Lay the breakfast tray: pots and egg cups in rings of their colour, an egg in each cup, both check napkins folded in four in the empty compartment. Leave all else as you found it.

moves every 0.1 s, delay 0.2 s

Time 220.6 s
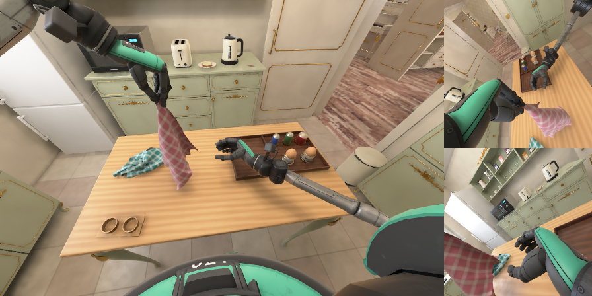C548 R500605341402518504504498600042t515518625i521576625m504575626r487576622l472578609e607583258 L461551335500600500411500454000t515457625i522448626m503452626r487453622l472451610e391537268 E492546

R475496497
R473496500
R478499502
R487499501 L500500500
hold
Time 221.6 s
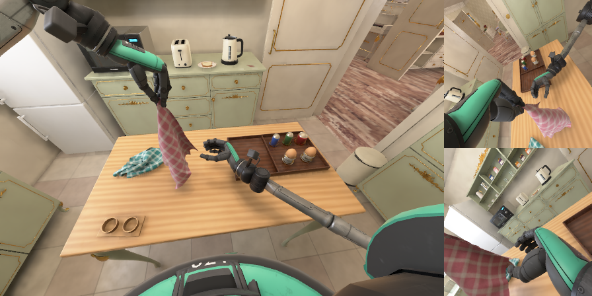C548 R487603340401509513513500599042t515518625i521576625m504575626r487576622l472578609e595594255 L461551335500600500411500454000t515457625i522448626m503452626r487453622l472451610e391537268 E492546

R482498504t500502500i500498500m500497500l500499500
R480499503t500504500i500498500m500498500l500499500
R482500502t500507499i500496500m500498500
R484499502t500499500i500499500m500499500
R491500501
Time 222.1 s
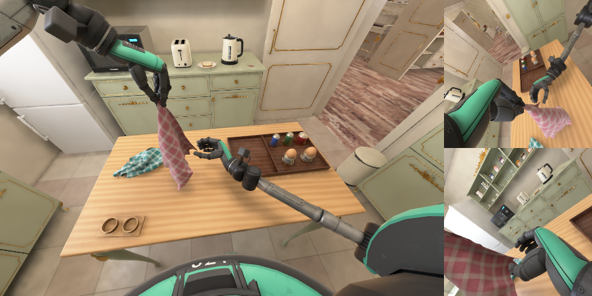C548 R479603342401508513513500599032t515525624i521572625m504572625r487573622l472575609e590595260 L461551335500600500411500454000t515457625i522448626m503452626r487453622l472451610e391537267 E492546

Rm500501500
hold
Rt500502500i500498500m500497500r500496500l500498500
R500499500t500505500i500495500m500495500r500494500l500496500
Rm500495500r500494500l500495500
Rt500504500i500495500m500495500r500494500l500495500
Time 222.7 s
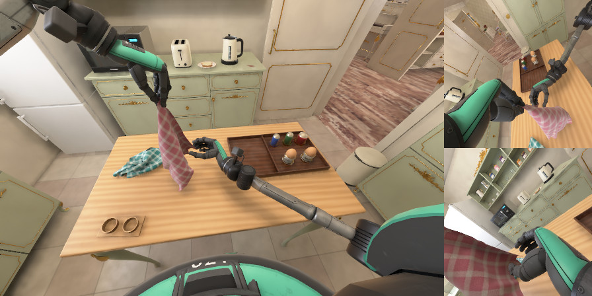C548 R477603342401509513513500599034t515522624i521572625m504572625r487572622l472574609e588596261 L461551335500600500411500454000t515457625i522448626m503452626r487453622l472451610e391537268 E492546

Rt500504500i500495500m500495500r500494500l500495500
Rt500504500i500495500m500495500r500494500l500495500
Rt500504500i500495500m500495500r500494500l500494500
Rt500504500i500495500m500495500r500494500l500494500
Rt500504500i500495500m500495500r500494500l500494500
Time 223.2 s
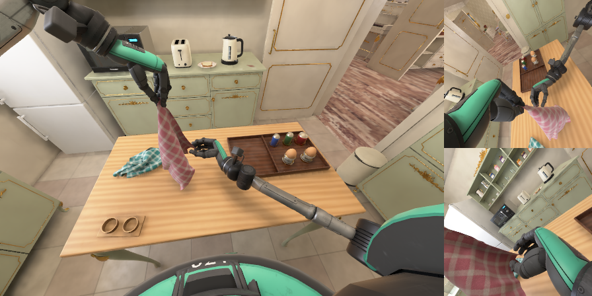C548 R477603342401509513513500599018t515530624i521563625m504563625r487561622l472566609e588596261 L461551335500600500411500454000t515457625i522448626m503452626r487453622l472451610e391537268 E492546

Rt500504500i500495500m500495500r500494500l501494500
Rt500504500i500495500m500495500r500494499l501494500
Rt500504500i500495500m500495500l500494500
Rt500504500i500495500m500495500
Rt500505500i500494500m500494500r500497500l500495500
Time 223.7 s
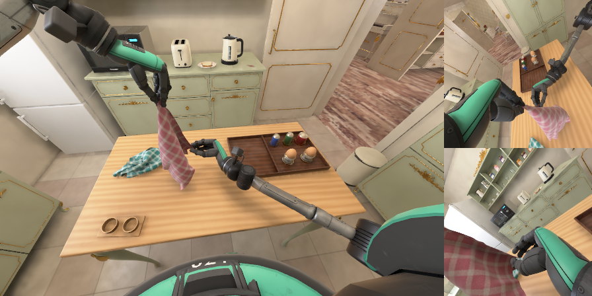C548 R477603342401509513513500599004t515536624i521555626m504555626r487552622l473556610e588596261 L461551335500600500411500454000t515457625i522448626m503452626r487453622l472451610e391537268 E492546

Rt500505500i500494499m500494500r500496500l500495500
Rt500505500
Rt500507499
Rt500508499
Rt500507498i499496499m500497499
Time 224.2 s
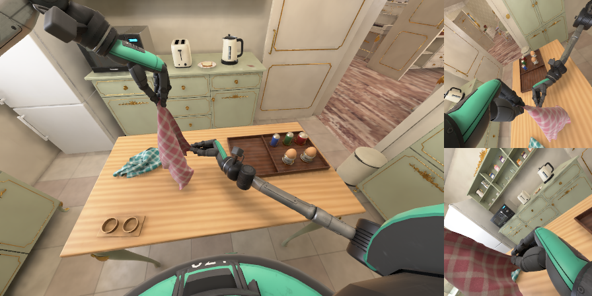C548 R477603342401509513513500599000t515539625i522551626m504548626r487547621l472549610e588596261 L461551335500600500411500454000t515457625i522448626m503452626r487453622l472451610e391537268 E492546

Rt501514495i498491497m501495498
Rt502521491i498487495m501493496
Rt502523490i498486494m501493496
hold
hold
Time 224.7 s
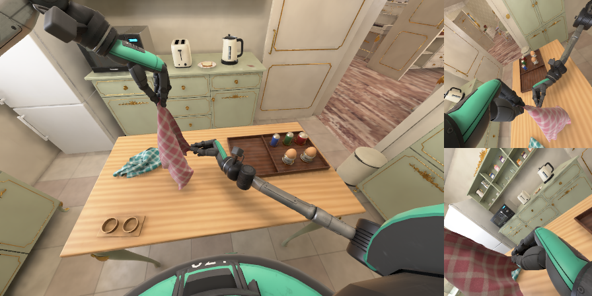C548 R477603342401509513513500599000t515541625i521550626m504548626r487547621l472549610e588596261 L461551335500600500411500454000t515457625i522448626m503452626r487453622l472451610e391537268 E492546

hold
hold
hold
hold
hold
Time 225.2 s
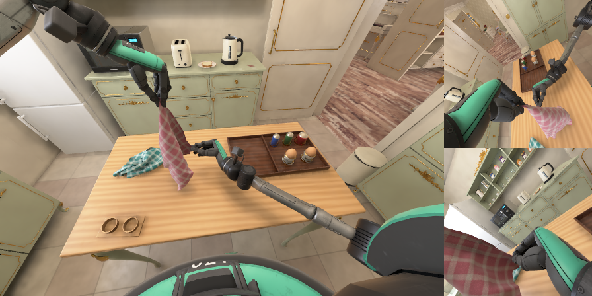C548 R477603342401509513513500599000t513542625i518551626m504548626r487547621l472549610e588596261 L461551335500600500411500454000t515457625i522448626m503452626r487453622l472451610e391537268 E492546

hold
hold
hold
hold
hold
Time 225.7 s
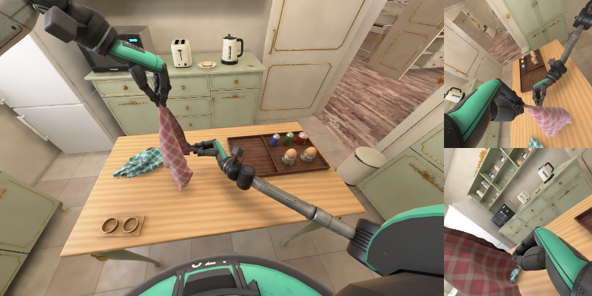C548 R477603342401509513513500599000t513541625i518550625m504547626r487547621l472549610e588596261 L461551335500600500411500454000t515457625i522448626m503452626r487453622l472451610e391537268 E492546

hold
hold
hold
hold
hold
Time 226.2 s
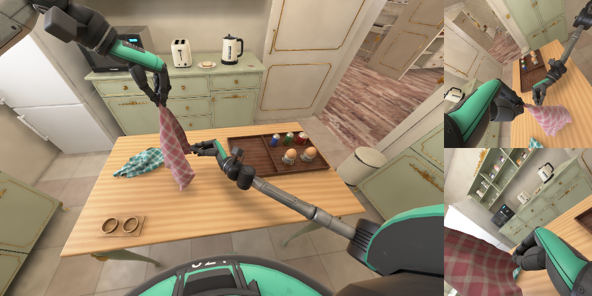C548 R477603342401509513513500599000t514541625i517551625m504547626r487547621l472549610e588596261 L461551335500600500411500454000t515457625i522448626m503452626r487453622l472451610e391537268 E492546

hold
hold
hold
hold
hold
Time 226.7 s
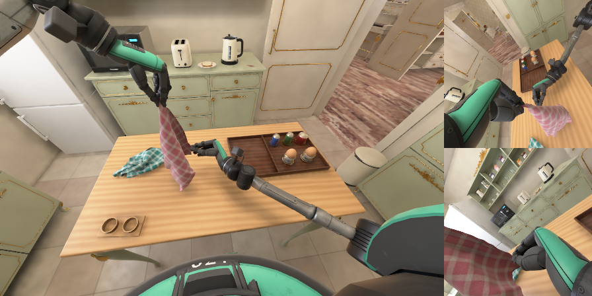C548 R477603342401509513513500599000t514541625i517551625m504547626r487547621l472549610e588596261 L461551335500600500411500454000t515457625i522448626m503452626r487453622l472451610e391537268 E492546

hold
R501498501500497499500 L499500500500499500500
R503496502500493498500 L497501501500497500500
R506493505501488497500 L496501502500496500500
R509491507502485496500 L496502502500495500500
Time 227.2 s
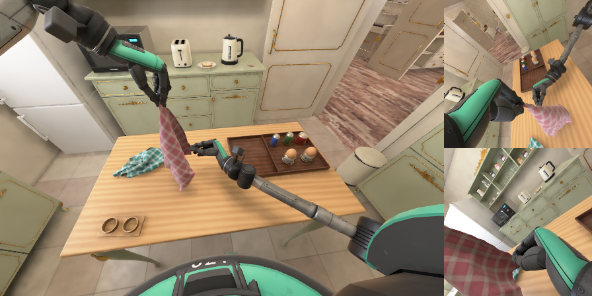C548 R477602342401510509509499600000t514541625i517551625m504547626r487547621l472549610e590593265 L461551336500600500412500452000t515457625i522448626m503452626r487453622l472451610e391537267 E492546

R511490508502482494500 L495502502500493500500
R511490508502481493500e515466530 L494502503500492500500
R511489509502481494500e508474523 L492502503500491500500
R510490508502481494500e501482518 L492503503500491500500
R510488508502481494500e498484518 L492504503500490500500
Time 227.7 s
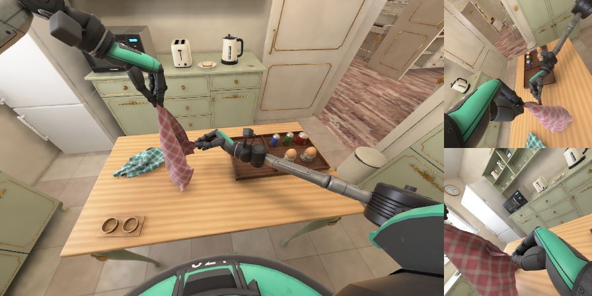C548 R481598345403518483482497598000t514542625i517551625m504547626r487547621l472549610e597581276 L458552337500600500418500443000t515457625i522448626m503452626r487453622l472451610e389537265 E492546

R509488507502481493500 L492504503500490500500
R508489507502481493500 L492504504500490500500
R507488508502481494500 L492503504500490500500
R507488507502480494500 L493504504500490500500
R507488507503481494500 L492504503500490500500
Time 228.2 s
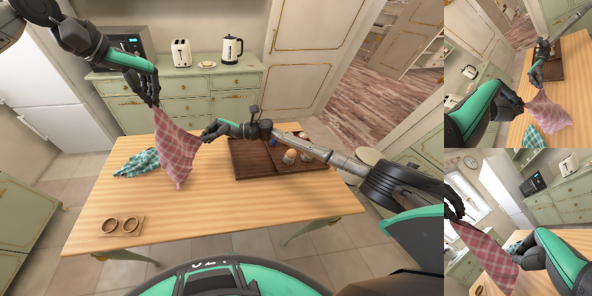C548 R486593347416529453451498587000t514542625i517551625m504547626r487547621l472549610e596572286 L454554338500600500429500430000t515457625i522447626m503452625r487453622l472451610e387537263 E492546

R506488505503485493500 L492504503500490500500
R505488504504491491500 L493504503500490500500
R505488503506498489500 L494505504500491501500e498497497
R505489502507503487500 L494504503500491501500
R505489501508505487500 L494504503500491500500
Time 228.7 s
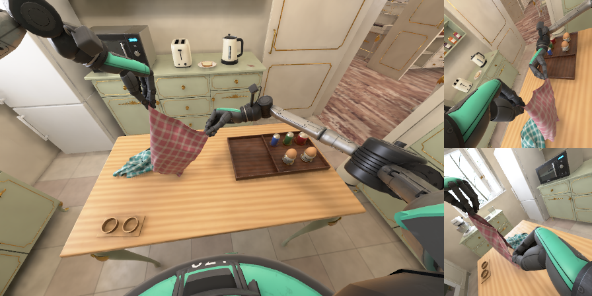C548 R490588350435542437431502572000t514542625i517551625m504547626r487547621l472549610e588565295 L450556340501600500442500418000t515457625i522447626m503452625r487453622l472451610e386537260 E492546

R504489501508506487500 L494504503500491500500
R504489502508506487500 L494505503500491500500
R504489502508506486500e511473502 L495504504500491500500
R503489501508505486500 L495505504500491500500
R503489501508505486500 L495504503500492500500
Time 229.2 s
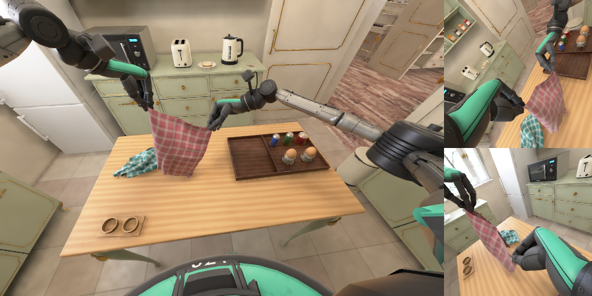C548 R493583351442564450439507579000t514542625i517551625m504547626r487547621l472549610e595555296 L447559342500600500456500410000t515457625i522447626m503452625r487453622l472451610e385537259 E492546

R503489501508506486500 L495504503500492500500
R503489501508506487500 L496505503500492500500
R502489501508506487500 L496505503500491501500
R502489501508506486500 L496505503501491501500
R502489501508505486500 L496505503501492500500
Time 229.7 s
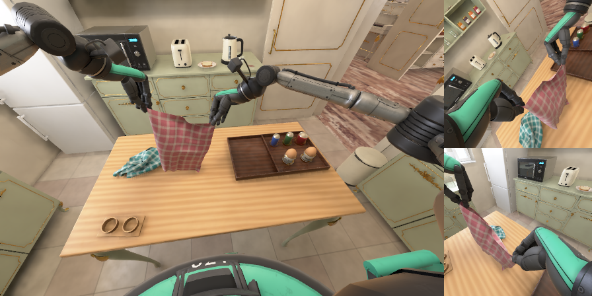C548 R495578353456584467451508587000t514542625i517551626m504547626r487547621l472549610e597541298 L444562344500600500471500404000t515457625i522447626m503452625r487453622l472451610e385537259 E492546

R502489501508505486500 L495506503500492500500
R501490501508506487500 L495506504500492500500
R502490501508506487500e491480505 L496505504500492500500
R502490500508506486500e488480506 L496505503500492500500
R502489501508506486500 L496505503500492500500
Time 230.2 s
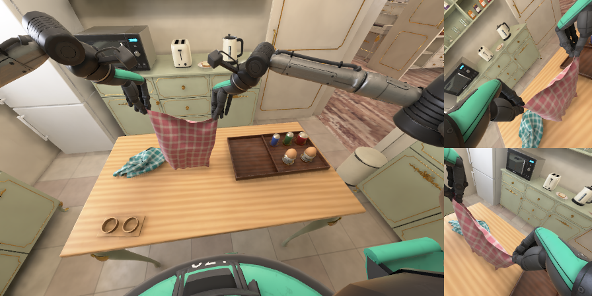C548 R497573354475595483462506592000t514542625i517551626m504547626r487547621l472549610e594532300 L442565346500600500485500401000t515457625i522447626m503452625r487453622l472451610e385538259 E492546

R501491501507506486500 L497505502500493500500
R501491501507505487500 L497504502500494500500
R501491501507504489500 L498503502500495500500
R501494501505503492500 L498502502500496500500
R501497500 L499501501
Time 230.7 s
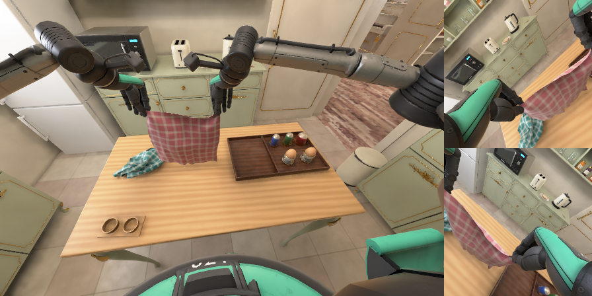C548 R498570355494600496471502596000t514542625i517551626m504547626r487547621l472549610e589526302 L440567347500600500496500400000t515457625i522447626m503452625r487453622l472451610e385539260 E492546

R501498499501501498500
hold
hold
hold
hold
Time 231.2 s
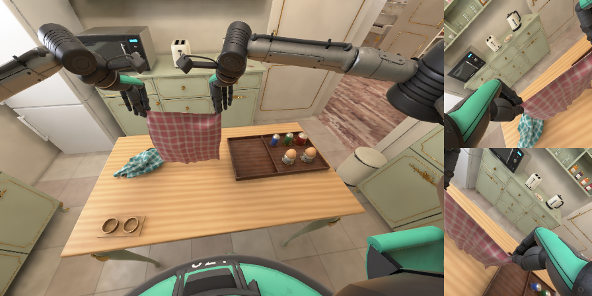C548 R499568355500600500474500597000t514542625i517551626m504547626r487547621l472549610e586524303 L440568348500600500499500400000t515457625i522447626m503452625r487453622l472451610e385539260 E492546

R500500500
hold
R500500500
hold
hold
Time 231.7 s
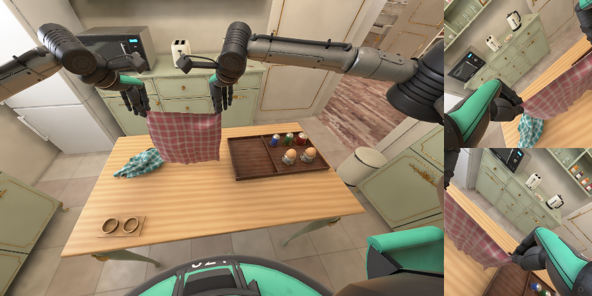C548 R499568355500600500474500596000t514542625i517551626m504547626r487547621l472549610e586524303 L440568348500600500499500400000t515457625i522447626m503452625r487453622l472451610e385539260 E492546

hold
hold
hold
hold
hold
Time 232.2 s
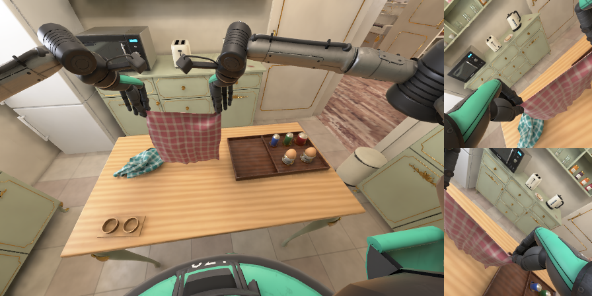C548 R499568355500600500474500596000t514542625i517551626m504547626r487547621l472549610e586524303 L440568348500600500499500400000t515457625i522447626m503452625r487453622l472451610e385539260 E492546

hold
R500503506502500501500 L499502506502500500500
R500507512503500501500 L497506512504500500500
R500514512504500501500 L497514511504500500500
R501519505 L498520504503500500500
R503522488500500500500 L500522488500499500500
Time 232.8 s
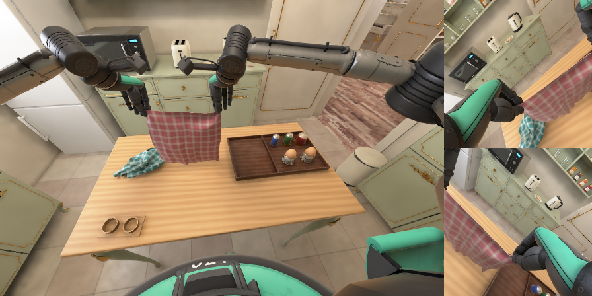C548 R499570359499600503474497596000t514542625i517551626m504547626r487547621l472549610e586526304 L439569351500600503499503400000t515457625i522447626m503452625r487453622l472451610e386540260 E492546

R504521474496500499500e508504497 L502521474496499500500
R505522466495500499500e509503496 L504521467494500500500e491501485
R505523467495500498500 L504523467494500500500
R504523469495500498500 L504522469495500500500
R504526470494500498500 L504526469495500500500
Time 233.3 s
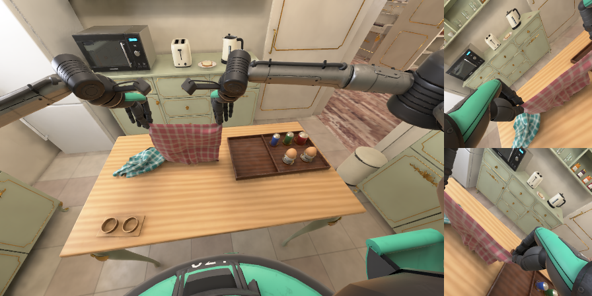C548 R500580351500600500474500596000t514542625i517551626m504547626r487547621l472549610e589527302 L440579343500600500499500400000t515457625i522447626m503452625r487453622l472451610e383542255 E492546

R504526470495500499500 L503526470495500500500
R504526470495500499500 L503526471495500500500
R504526471495500498500 L504526471494500500500
R504526472495500498500e502508499 L504525472495500500500
R503525474495500499500e502507499 L503525474495500500500
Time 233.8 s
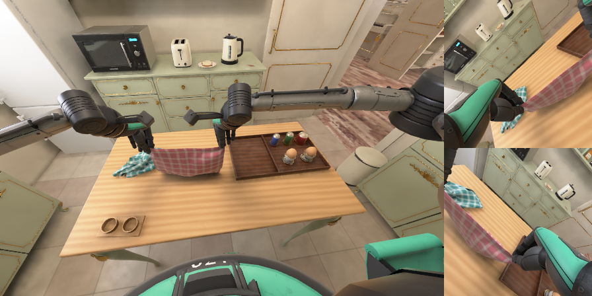C548 R502594333502600491474509596000t514542625i517551626m504547626r487547621l472549610e592534301 L442593326500600491499491400000t515456625i522447626m503452625r487453622l472451610e379544246 E492546

R503524474495500499500e502508499 L503525475495500500500
R503524475495500498500e500510500 L503525475495500500500
R503522476496500498500e500510500 L503522476495500500500
R503519481497500499500e499507500 L503518480496500500500
R503515485497500500500e500507499 L502514485497500500500
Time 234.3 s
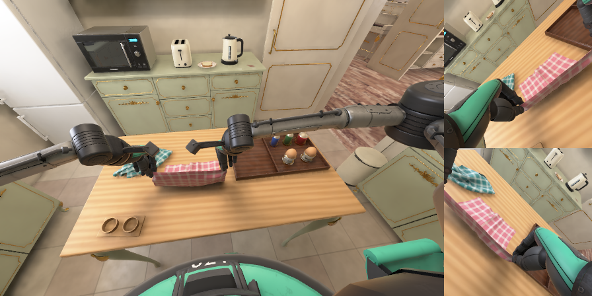C548 R504606321504598483474517595000t514542625i517552626m504547626r487547621l472549610e593538301 L444605313500599484499484401000t515456625i522447626m503452625r487453622l472451610e378546242 E492546

R502508492 L501508492
hold
R500500500
hold
hold
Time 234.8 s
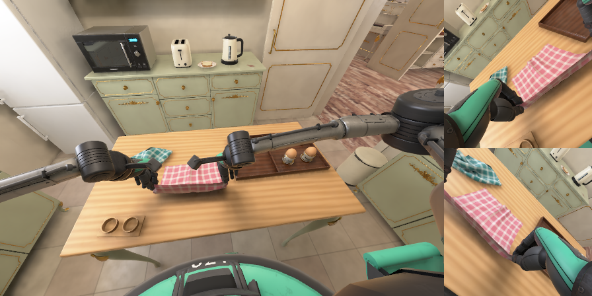C548 R505612314505598480474521594000t515542624i517552626m504547626r487547621l472549610e593540300 L445611307500598479499479402000t515456625i522447626m503452625r487453622l472451610e378547240 E492546

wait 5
R500506501 L500506501
R500514502 L500514502
R499522506 L499521507
R498524512501500500500 L498524512501500500500
R498522520 L497522520502500500500
R497517525502500500500 L497518524502500500500
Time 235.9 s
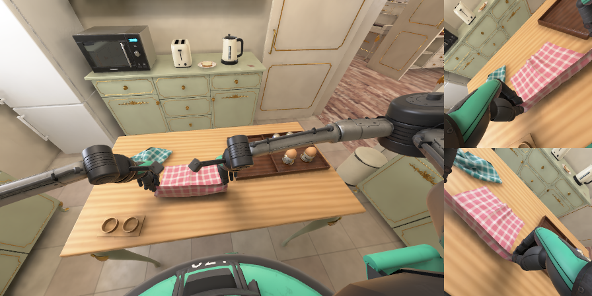C548 R505618316505598479474521594000t515543624i517552626m504546626r487547621l472549610e591544301 L444617309500598479499479402000t515456625i522447626m503452625r487453622l472451610e379550242 E492546

R497512523503500501500e493502503 L497512524502500500500
R498508518 L498508518502500500500
R499504510 L499504509
hold
hold
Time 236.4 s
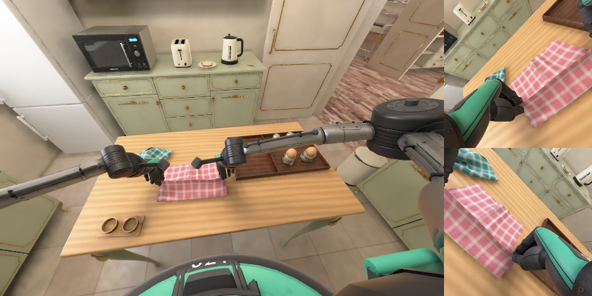C548 R503625326505598482474518595000t515543624i517553626m504546625r487547621l472549610e588546302 L443625318500598482499482402000t515456625i522447626m503452625r487453622l472451610e382554246 E492546

hold
hold
hold
hold
hold
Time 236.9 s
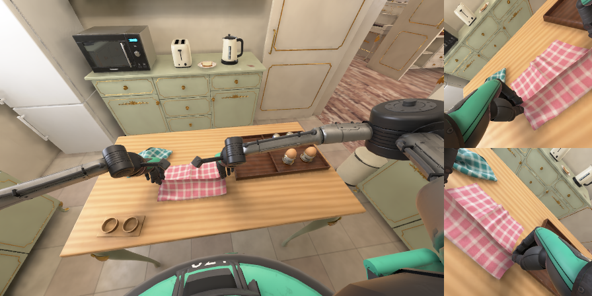C548 R503626327504598483474518595000t516544624i517554626m504545625r487547621l472549610e588546302 L443625319500598482499482402000t515456625i522447626m503452625r487453622l472451610e382554247 E492546

R499501507499499499500 L499500505499499500500e502498506
R498502514497498499500 L498502512498498500500
R496503525496498499500 L497503521496498500500
R495505532495497499500 L497505526494498500500
R495506536494497498500 L497506530493497500500
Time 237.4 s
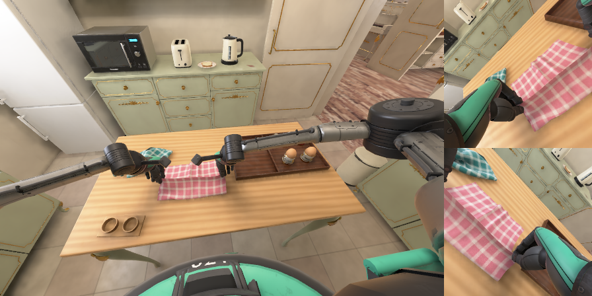C548 R503626330506598481473520594000t516544624i517554626m504545625r487547621l472549610e587546303 L443625322500598481500481402000t515456625i522447626m503452625r487453622l472451610e382554249 E492546

R495508536494497498500 L497507530493497500500
R495509534494497498500 L497509528494497500500
R496512532495497499500e475505506 L497511526495497500500
R496514528496498499500 L498513524496497500500
R497514525498499499500 L498514522
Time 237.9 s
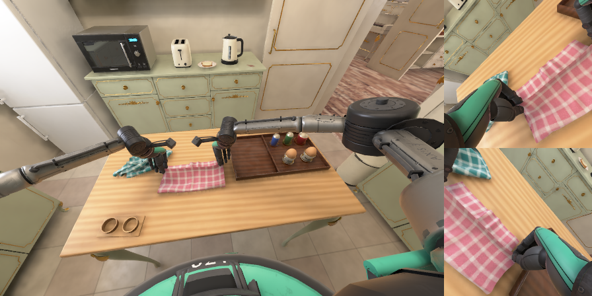C548 R501630346510595471469531590000t516544624i517554626m504545625r487547621l472549610e577548306 L441629335502595470505470405000t515456625i522447626m503452626r487453622l472451610e390557260 E492546

R497514519 L498514517499499500500
R498511513 L498512513
R499506507 L499507507
R500502502
hold
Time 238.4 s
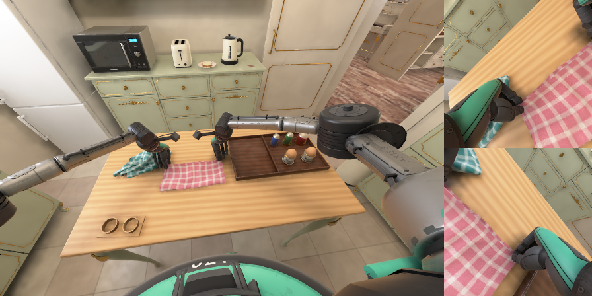C548 R499637358512594467468535588000t516544624i517554626m504545625r487547621l472549610e566552307 L440637346503594465507465407000t515456625i522447626m503452626r487453622l472451610e399561268 E492546

hold
hold
R500500500
hold
hold
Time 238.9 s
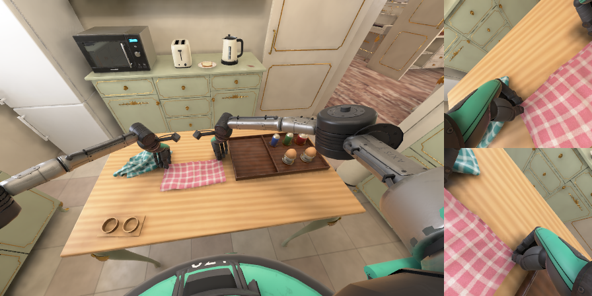C548 R499637359512594468468534588000t516544624i517554626m504544624r487547621l472549610e566552307 L440637346503594466507466406000t515456625i522447626m503452626r487453622l472451610e398561268 E492546

hold
hold
R500500500
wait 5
Rt501517493i503485495m500499499r500501501l500502500 Lt502482492i498514494m502504497r500498500l500499500
Rt500504497i503493497m499507501r500509501l499507501 Lt501495497i498503498m501495499r500493500l499491501
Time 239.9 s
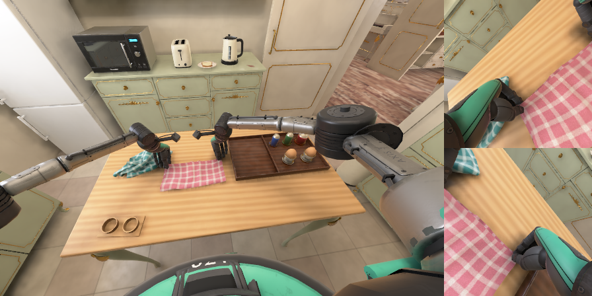C548 R499637359512594468468534588000t516544624i517554626m504544624r487547621l472549610e566552307 L440637346503594466507466406000t515456625i522447626m503452626r487453622l472451610e398561268 E492546

Rt498488500i502508499m500516501r499516501l499516501 Lt500511500i499490500m500484500r499483500l498484501
Rt497483500i501514500m500519501r500517501l500518500 Lt500518500i499486500m500481500r499478502l500484500
Rt498483500i501517499r501510499l501512499 Lt501520500i499484500m500484500r500486500l501487499
Rt499490500i501517498m500510500r501508499 Lt500512500i499491499m500493500r501494499
Ri501514499m500506500l501504499 Lt500504500i499496499m500498500l501496499
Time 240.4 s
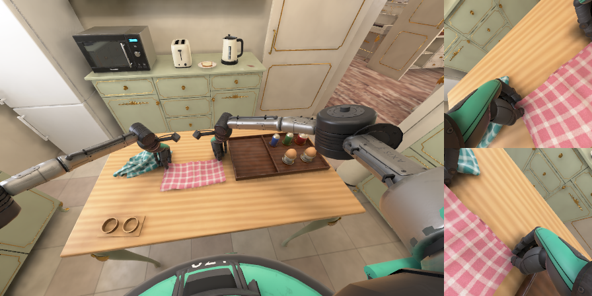C548 R499637359512594468468534588013t515531624i520559625m504561625r487563623l471565610e566552307 L440637346503594466507466406017t515468624i522437626m504436625r486434623l471435610e398561268 E492546

Ri501511500r500503500
R501499503t500501500i501508501 L499498503
R501495507i500507502m500503501 L499492506
R501487511i500505502m500501500 L499483509
R501475511i500501501 L499474509i500501500
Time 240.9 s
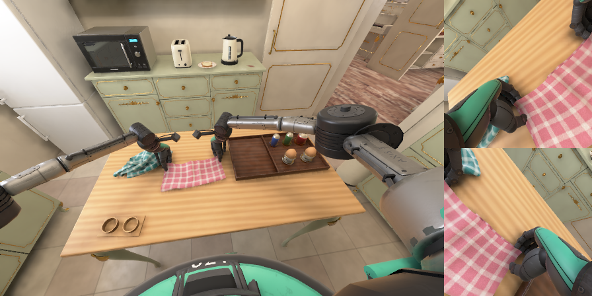C548 R499636360512594468468534588030t515525624i522572623m504568625r488569622l473571609e566552307 L439636346503594466507466406029t515475624i521431625m504431625r488432621l472430609e399560269 E492546

R501467508500498500500t500492501i500502501m500507500r500508500l500508500 L496466507
R501464502501495501500t500486500i500506500m500513500r500512500l500510500 L492459504
R501469497503491503500t500484500i499509500m500515500r500515500l500513501 L484455501
R500478495504487504500r500510500 L476457497500501500500
R500487494505484505500i500504500e517493498 L469464493502501500500
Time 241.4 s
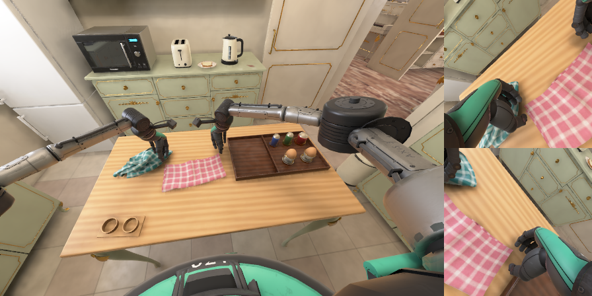C548 R499624363512594468465534587042t515519625i522578625m504575625r488576622l473577609e568547308 L438623350503594466508466406028t515475624i521432625m504431625r488432621l472430609e397556269 E492546

R500490494505482506500l500503499 L467474488507503500500
R500490493505482506500 L466484483511505500500e471488461
R501490493505483505500 L464490479514507500500e470488453
R501490492505483505500 L464492478515507499500
R501491492505483506500 L466495477515506499500
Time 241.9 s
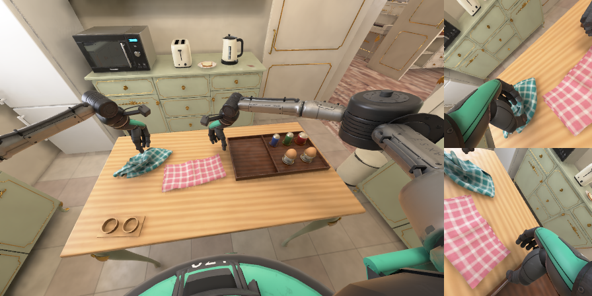C548 R499616360511598481437521575061t515508624i521585625m504585625r488585622l472588609e579544306 L421606345501597477502477403028t515475624i521432625m504431625r488432621l472430609e383548253 E492546

R500490492505482506500 L470495481513505500500
R501491492505482505500 L477496486509504500500
R501491493504483505500 L486498491505503500500
R502491493504484505500
R501492494504486505500 L499500499
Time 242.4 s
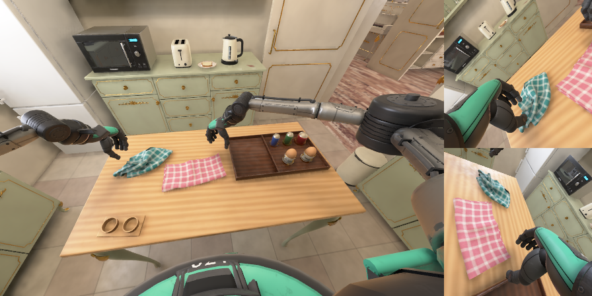C548 R499611357507600493417510555061t515508624i521585625m504585625r488585622l472588609e586544303 L407603337500600498493498400028t515475624i521432625m504431625r488432621l472430609e376543235 E492546

R501495495503489504500 L500500500500500500500
R500496497502493502500
R500498499501497501500
hold
R500500500
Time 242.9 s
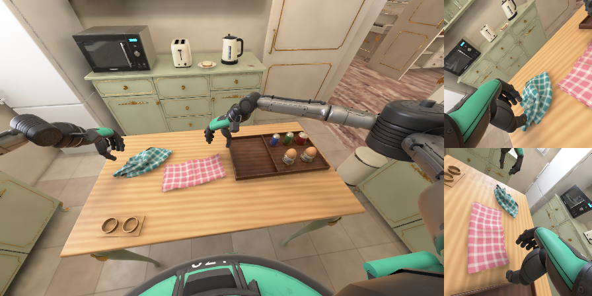C548 R499608355501600500407501536061t515508624i521585625m504585625r488585622l472588609e590546301 L405603335500600500492500400028t515475624i521432625m504431625r488432621l472430609e375542232 E492546

hold
R498501499499499500500t500499500i500501500m500501500r500501500
R494503497500496500500e494499503
R487507495500492500500m500501500r500501500
R480511492500487500500
R474515490500484500500
